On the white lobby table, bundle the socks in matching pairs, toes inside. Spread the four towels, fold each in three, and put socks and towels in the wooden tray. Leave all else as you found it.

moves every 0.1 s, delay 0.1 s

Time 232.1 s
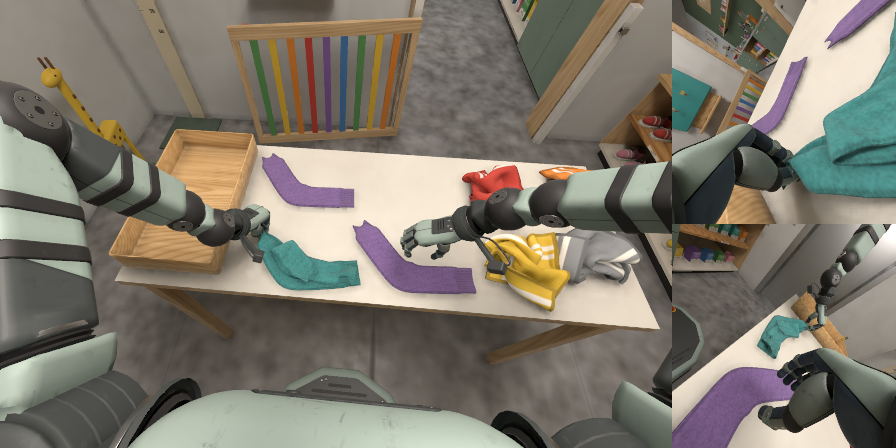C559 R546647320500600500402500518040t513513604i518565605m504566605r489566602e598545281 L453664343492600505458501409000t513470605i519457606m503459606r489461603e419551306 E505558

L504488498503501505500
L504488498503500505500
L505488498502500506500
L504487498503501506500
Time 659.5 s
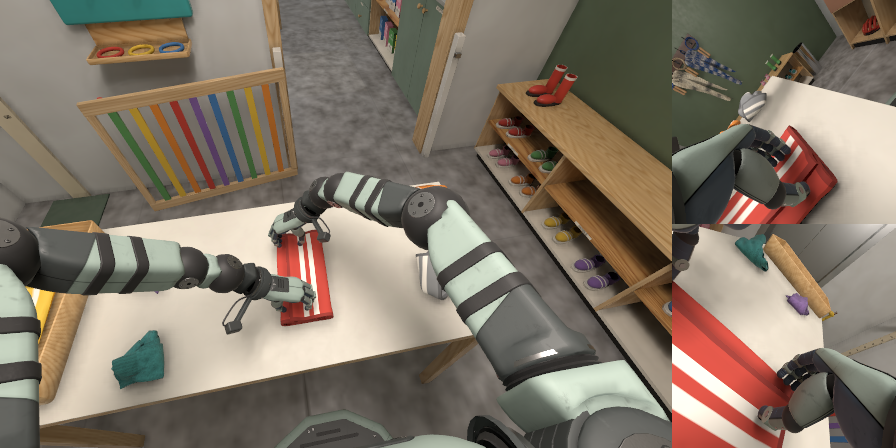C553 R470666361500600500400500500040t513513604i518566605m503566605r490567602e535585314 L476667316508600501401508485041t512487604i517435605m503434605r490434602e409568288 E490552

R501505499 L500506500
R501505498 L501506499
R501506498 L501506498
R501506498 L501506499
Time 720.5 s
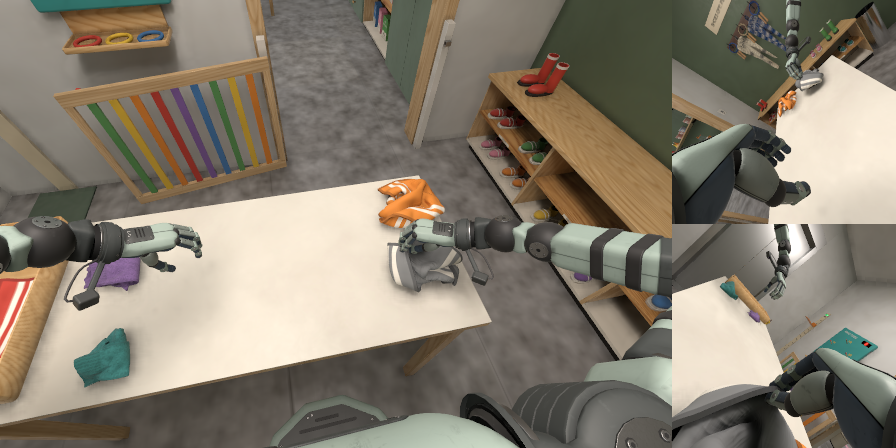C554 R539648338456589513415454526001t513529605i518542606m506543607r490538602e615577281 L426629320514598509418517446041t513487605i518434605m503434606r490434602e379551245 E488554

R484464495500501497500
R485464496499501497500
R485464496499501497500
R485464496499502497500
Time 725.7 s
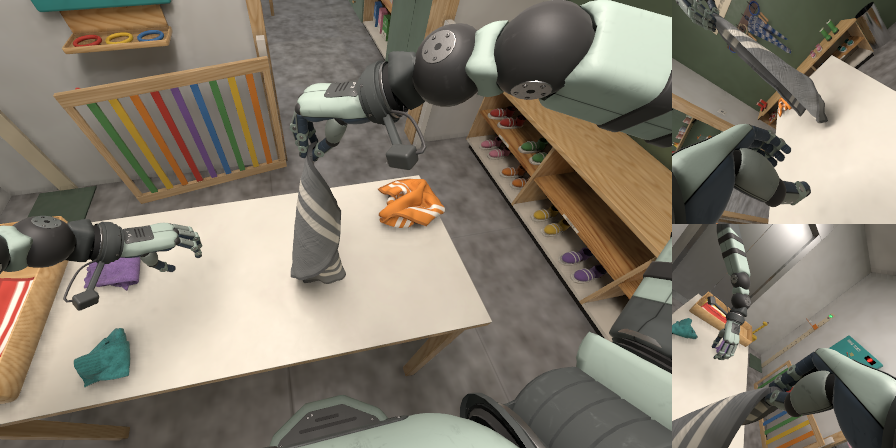C554 R490571332468594511411466531001t513529605i518542606m506543607r490538602e593538293 L426629320515598509418517446041t513487605i518434605m503434606r490434602e379550244 E488554

hold
hold
hold
hold
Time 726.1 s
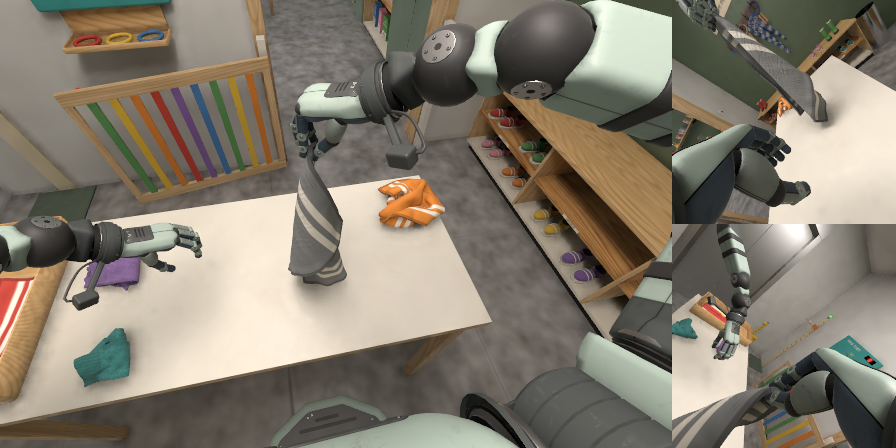C554 R490571332468594511411466531001t513529605i518542606m506543607r490538602e593538293 L426629320515598509418517446041t513487605i518434605m503434606r490434602e379550244 E488554

hold
hold
hold
hold
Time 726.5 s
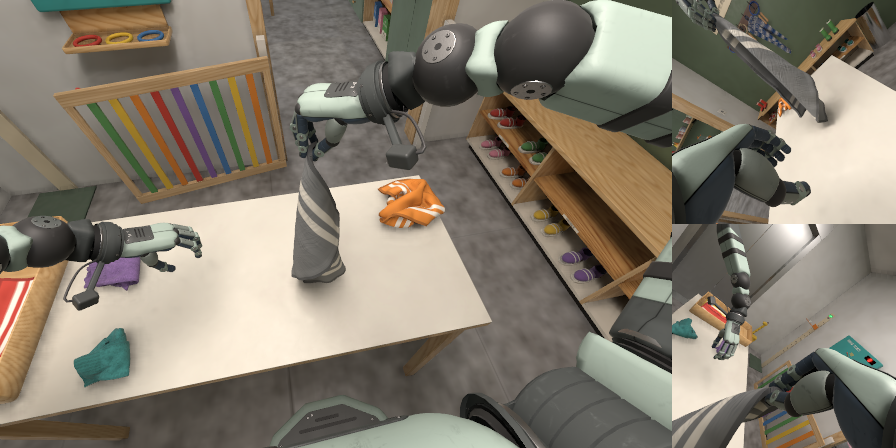C554 R490571332468594511411466531001t513529605i518542606m506543607r490538602e593538293 L426629320515598509418517446041t513487605i518434605m503434606r490434602e379550244 E488554

hold
hold
hold
hold
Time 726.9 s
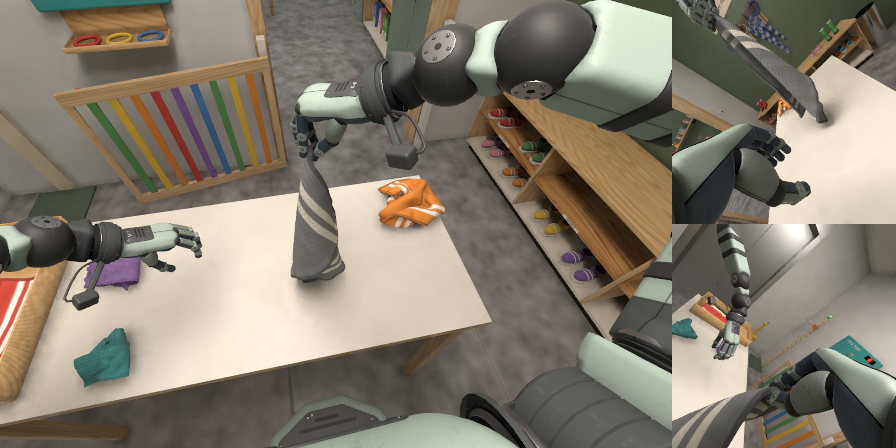C554 R490571332468594511411466531001t513529605i518542606m506543607r490538602e593538293 L426629320515598509418517446041t513487605i518434605m503434606r490434602e379550244 E488554

hold
hold
hold
hold
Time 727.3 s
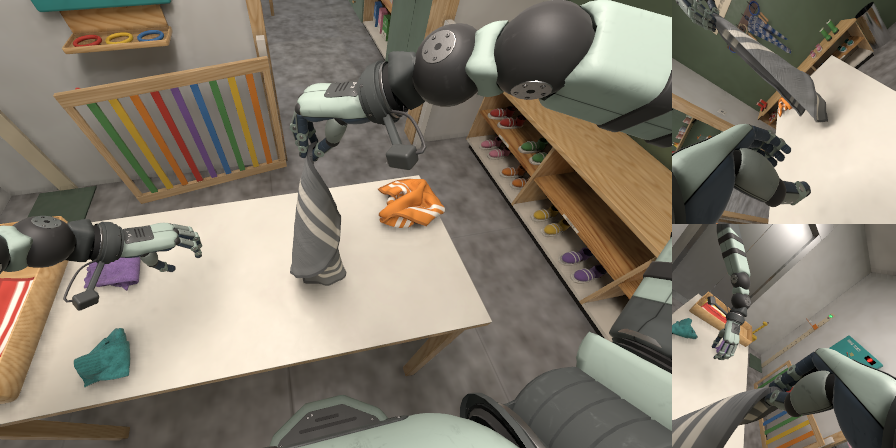C554 R490571332468594511411466531001t513529605i518542606m506543607r490538602e593538293 L426629320515598509418517446041t513487605i518434605m503434606r490434602e379550244 E488554

hold
hold
hold
hold
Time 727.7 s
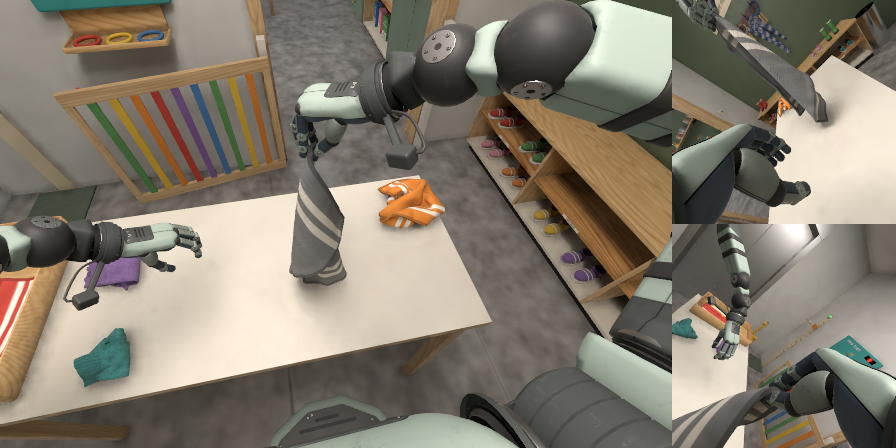C554 R490571332468594511411466531001t513529605i518542606m506543607r490538602e593538293 L426629320515598509418517446041t513487605i518434605m503434606r490434602e379550244 E488554

hold
hold
hold
hold
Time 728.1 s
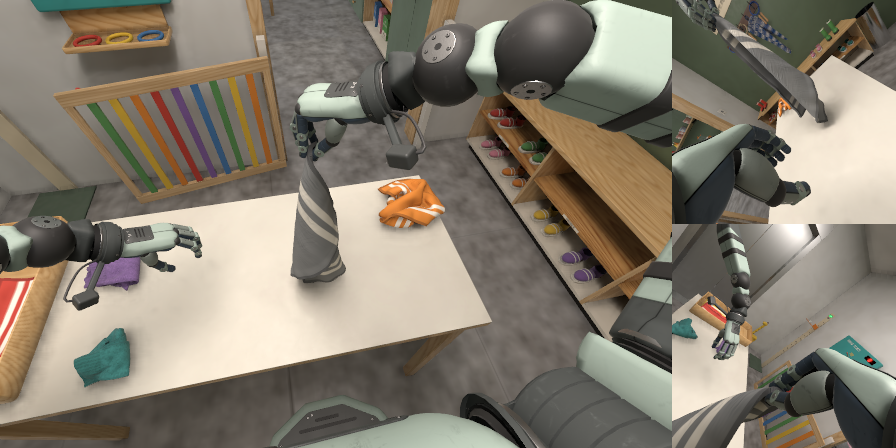C554 R490571332468594511411466531001t513529605i518542606m506543607r490538602e593538293 L426629320515598509418517446041t513487605i518434605m503434606r490434602e379550244 E488554

hold
hold
hold
hold
hold
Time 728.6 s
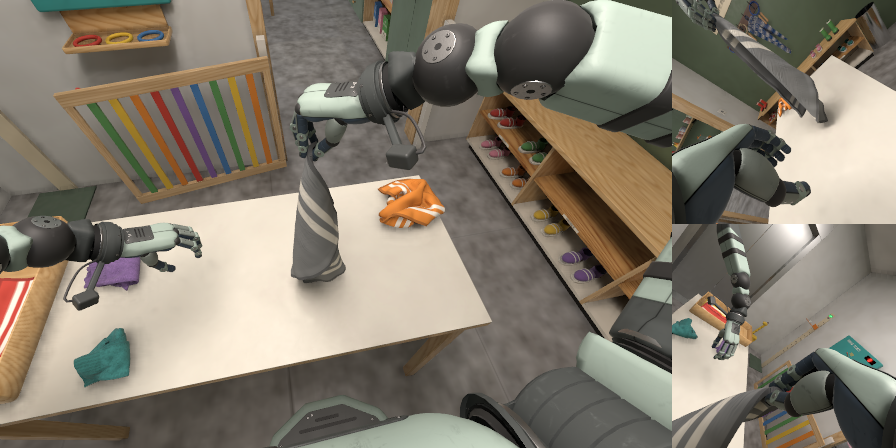C554 R490571332468594511411466531001t513529605i518542606m506543607r490538602e593538293 L426629320515598509418517446041t513487605i518434605m503434606r490434602e379550244 E488554

hold
hold
hold
hold
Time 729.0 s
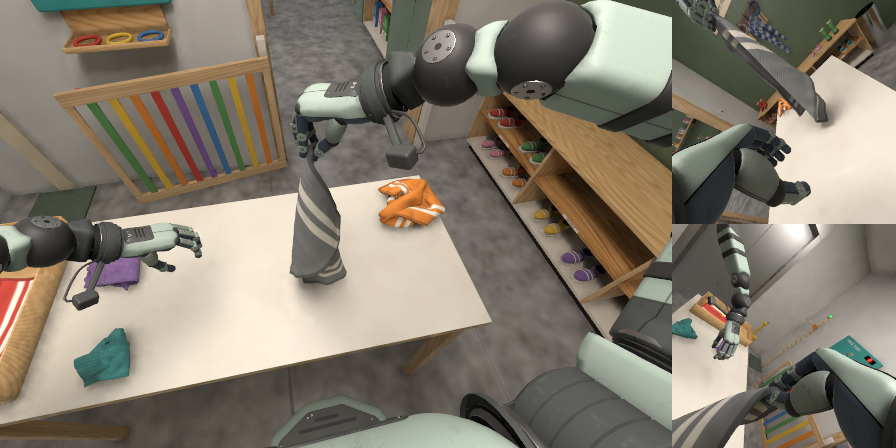C554 R490571332468594511411466531001t513529605i518542606m506543607r490538602e593538293 L426629320515598509418517446041t513487605i518434605m503434606r490434602e379550244 E488554

hold
hold
hold
hold
hold
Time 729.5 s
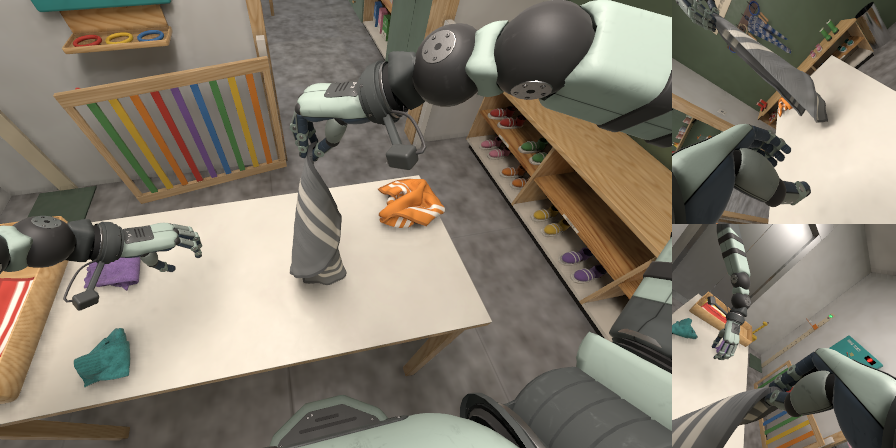C554 R490571332468594511411466531001t513529605i518542606m506543607r490538602e593538293 L426629320515598509418517446041t513487605i518434605m503434606r490434602e379550244 E488554

hold
hold
hold
hold
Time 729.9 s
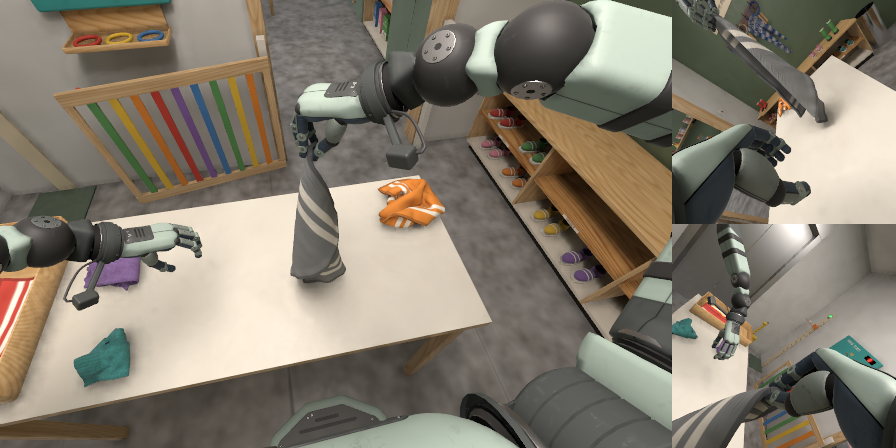C554 R490571332468594511411466531001t513529605i518542606m506543607r490538602e593538293 L426629320515598509418517446041t513487605i518434605m503434606r490434602e379550244 E488554

hold
hold
hold
hold
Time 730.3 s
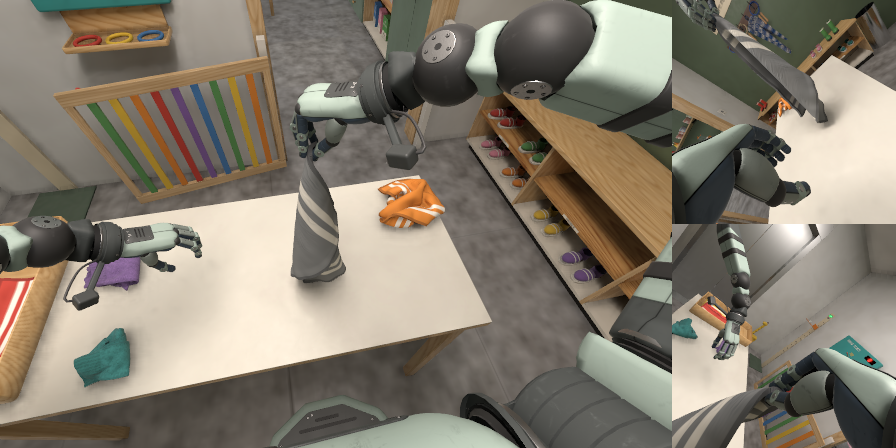C554 R490571332468594511411466531001t513529605i518542606m506543607r490538602e593538293 L426629320515598509418517446041t513487605i518434605m503434606r490434602e379550244 E488554

hold
hold
hold
hold
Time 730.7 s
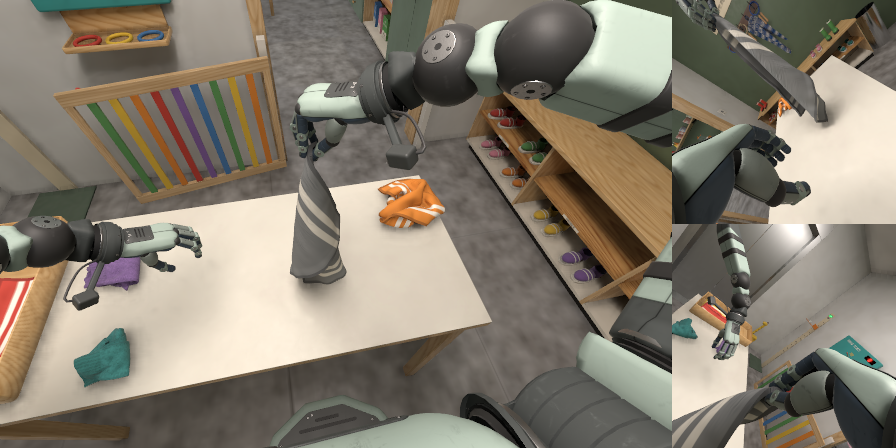C554 R490571332468594511411466531001t513529605i518542606m506543607r490538602e593538293 L426629320515598509418517446041t513487605i518434605m503434606r490434602e379550244 E488554

hold
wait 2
R500499498500493500500
R500498498500487500500
R500498499500484500500
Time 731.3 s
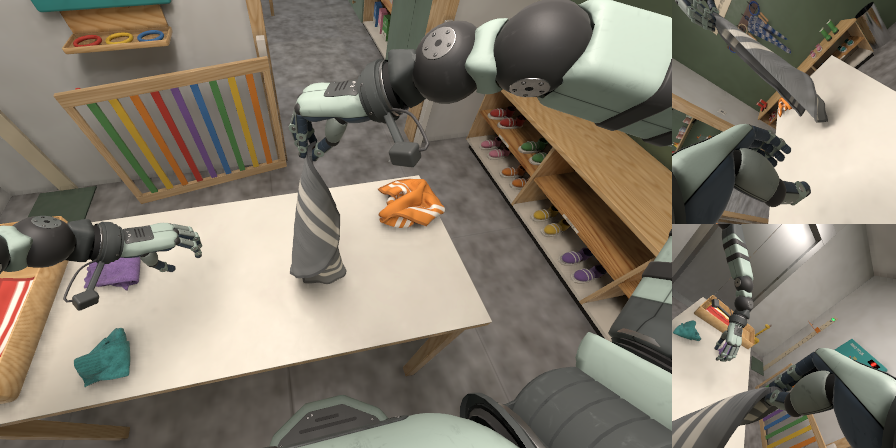C554 R490571331467594508409466523001t513529605i518542606m506543607r490538602e593538294 L426629320515598510418517446041t513487605i518434605m503434606r490434602e379551245 E488554

R500498499500484500500
R500497498500483500500
R500497497500483500500
R500498497500484500500
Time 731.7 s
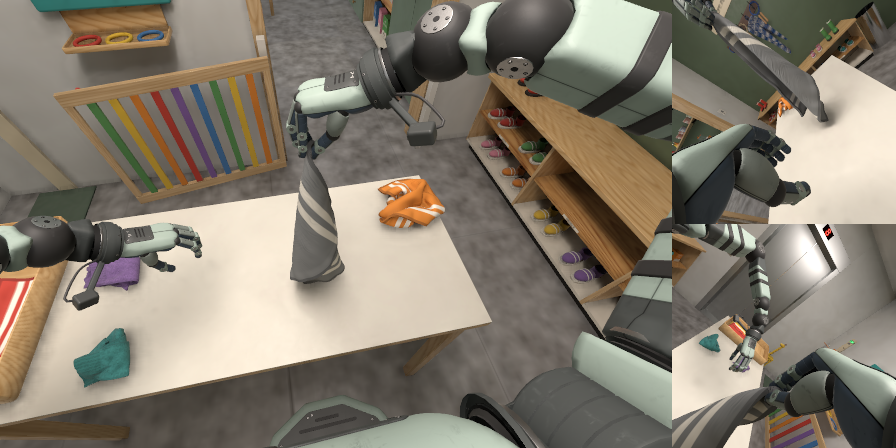C554 R490570331466594501406466503001t514529605i518542606m506543606r490538602e591539296 L426629320515598509418517446041t513487605i518434605m503434606r490434602e379550244 E488554

R500498498501484500500e489503510
R499498498500484500500
R500497499500484500500
R500497498500484500500
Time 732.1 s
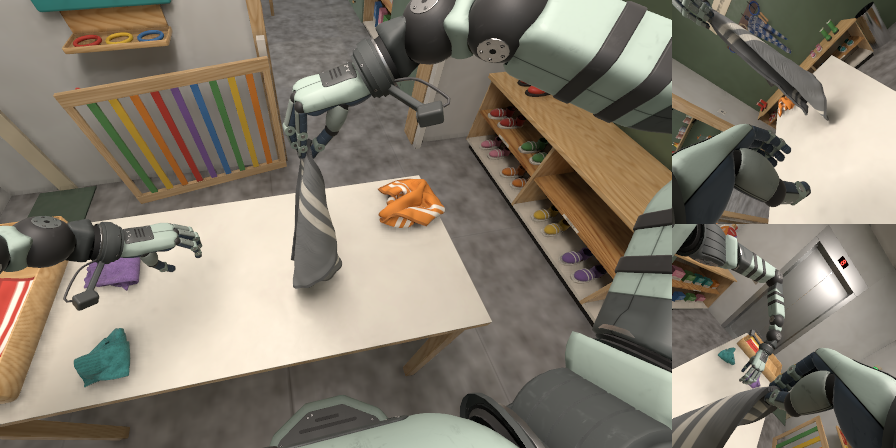C554 R489569330467594492409466478001t514529605i518542606m506543606r490538602e585540300 L426629319515598509418517446041t513487605i518434605m503434606r490434602e379550244 E488554

R499497498500484500500
R499498498500483500500
R499498498500484500500
R499498498500484500500
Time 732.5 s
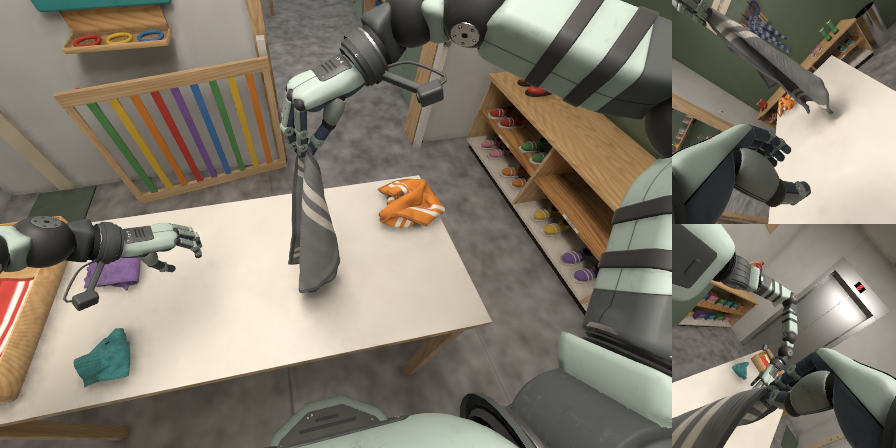C554 R489568329469594484417466457001t515529605i518543606m506542606r490538602e578538303 L426629319515598509418517446041t513487605i518434605m503434606r490434602e379550244 E488554

R500498498500484500500
R500497498500484500500m499489494
R500497498500485500500
R500499498500490500500
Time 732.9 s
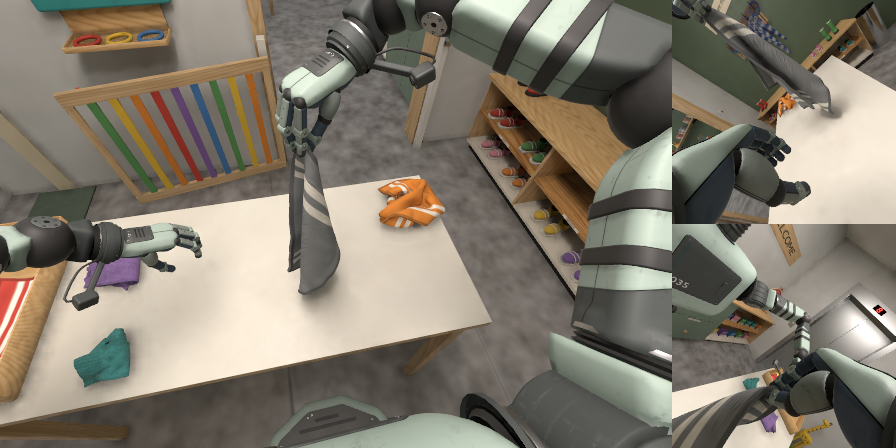C554 R489568329473594478427466441000t515529605i518543606m503542606r490538602e572537305 L426629319515598509418517446041t513487605i518434605m503434606r490434602e379550244 E488554

hold
hold
hold
hold
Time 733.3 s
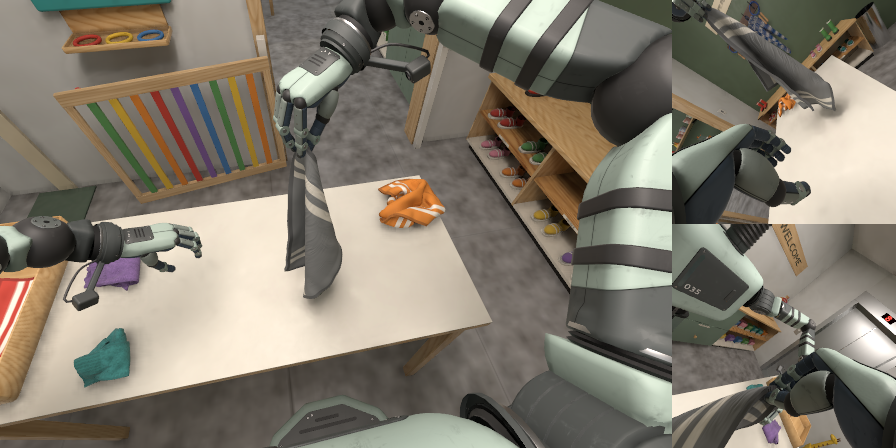C554 R489568329475594477431466436000t515530605i518543606m502540606r490538602e568537306 L426629319515598509418517446041t513487605i518434605m503434606r490434602e379550244 E488554

R501499499
hold
hold
hold
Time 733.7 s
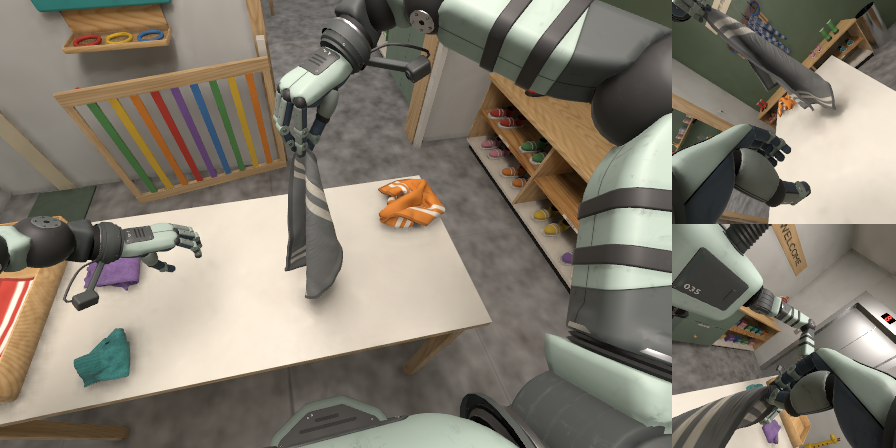C554 R489568329475594477431466436000t515530605i518543606m502540606r490538602e569537306 L426629319515598509418517446041t513487605i518434605m503434606r490434602e379550244 E488554

hold
hold
hold
hold
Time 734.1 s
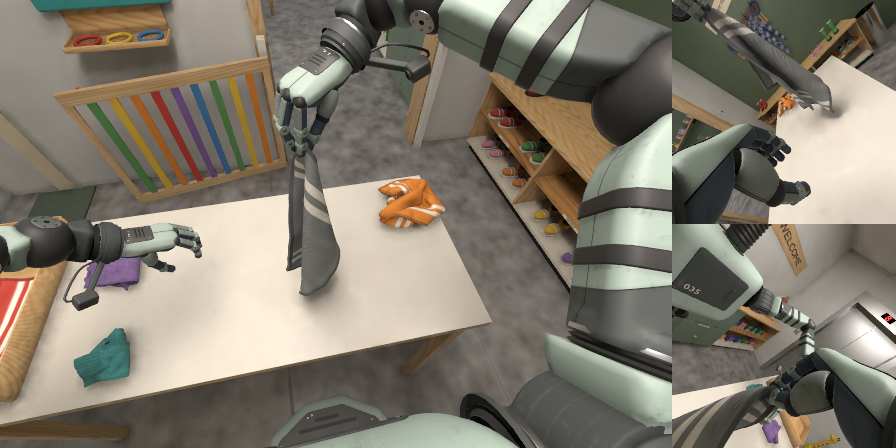C554 R488568329475594477431466436000t515530605i518543606m502540606r490538602e568537306 L426629319515598509418517446041t513487605i518434605m503434606r490434602e379550244 E488554

hold
hold
hold
hold
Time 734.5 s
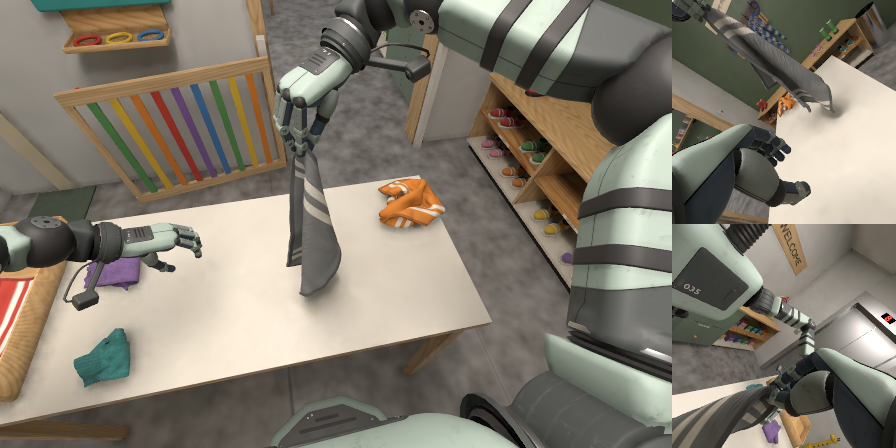C554 R488568329475594477431466436000t515530605i518543606m502540606r490538602e568537306 L426629319515598509418517446041t513487605i518434605m503434606r490434602e379550244 E488554

hold
hold
hold
hold
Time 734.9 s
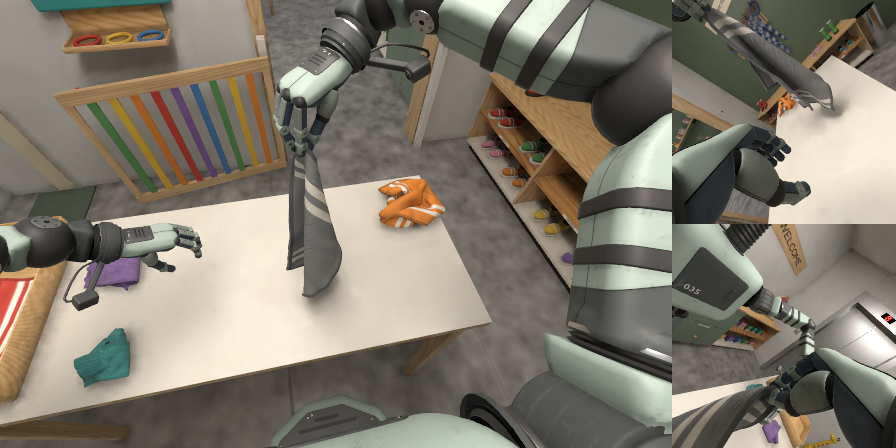C554 R488568329475594477431466436000t515530605i518543606m502540606r490538602e568537306 L426629319515598509418517446041t513487605i518434605m503434606r490434602e379550244 E488554

hold
hold
hold
hold
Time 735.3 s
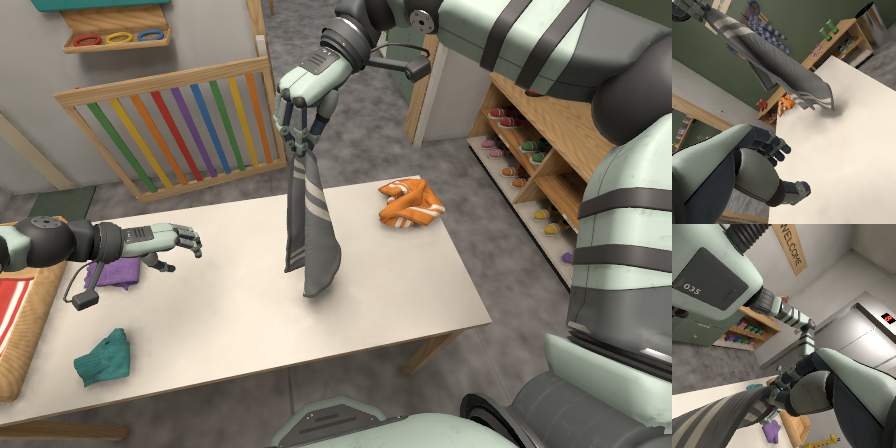C554 R488568329475594477431466436000t515530605i518543606m502540606r490538602e568537306 L426629319515598509418517446041t513487605i518434605m503434606r490434602e379550244 E488554

hold
hold
hold
hold
hold
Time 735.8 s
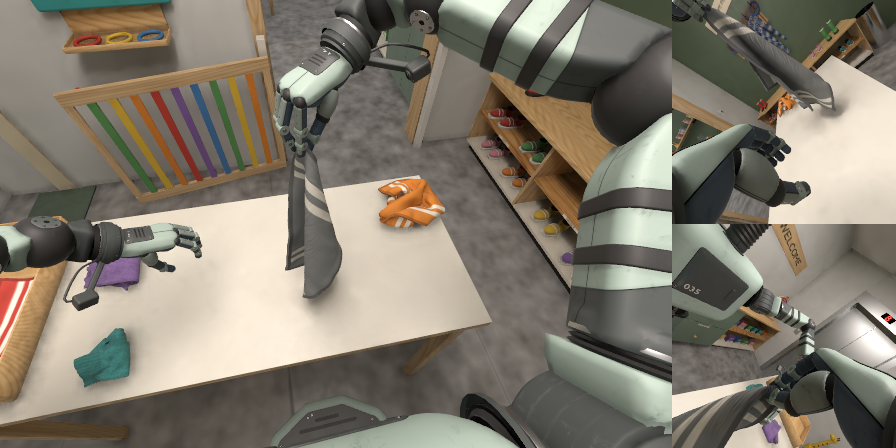C554 R488568329475594477431466436000t515530605i518543606m502540606r490538602e568537306 L426629319515598509418517446041t513487605i518434605m503434606r490434602e379550244 E488554

hold
hold
hold
hold
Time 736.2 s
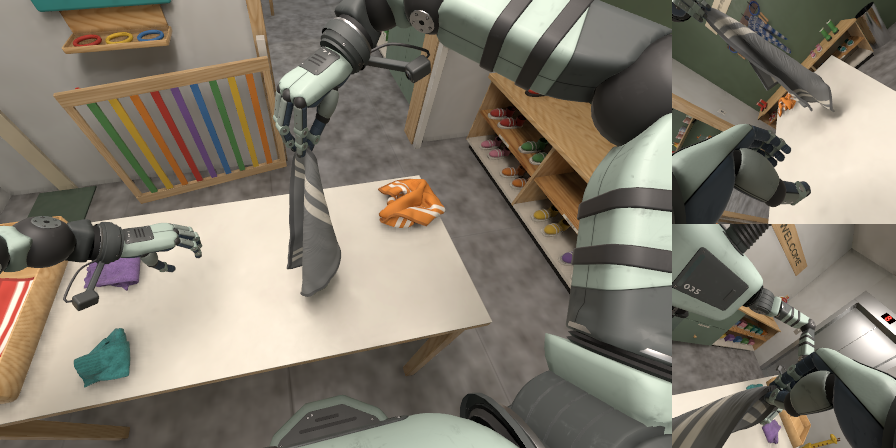C554 R488568329475594477431466436000t515530605i518543606m502540606r490538602e568537306 L426629319515598509418517446041t513487605i518434605m503434606r490434602e379550244 E488554

hold
hold
hold
hold
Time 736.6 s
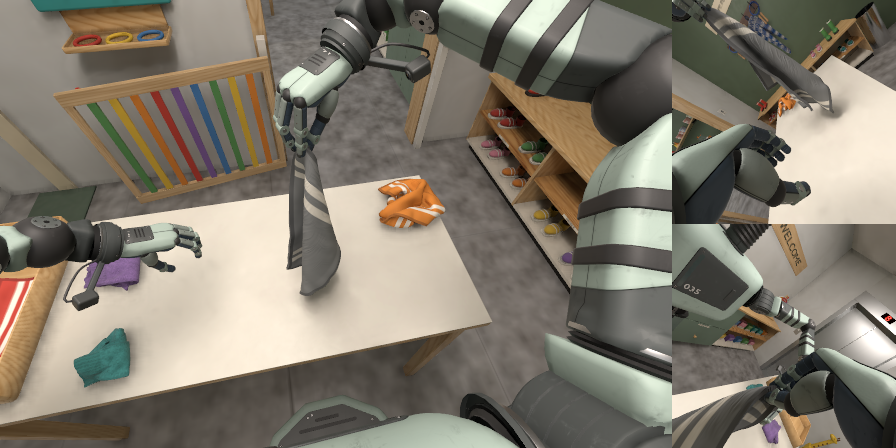C554 R488568329475594477431466436000t515530605i518543606m502540606r490538602e568537306 L426629319515598509418517446041t513487605i518434605m503434606r490434602e379550244 E488554

hold
hold
hold
hold
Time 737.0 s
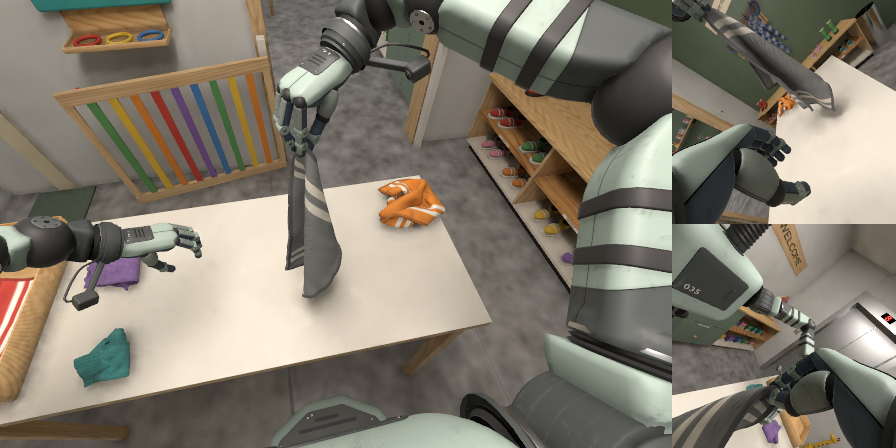C554 R488568329475594477431466436000t515530605i518543606m502540606r490538602e568537306 L426629319515598509418517446041t513487605i518434605m503434606r490434602e379550244 E488554

hold
hold
hold
hold
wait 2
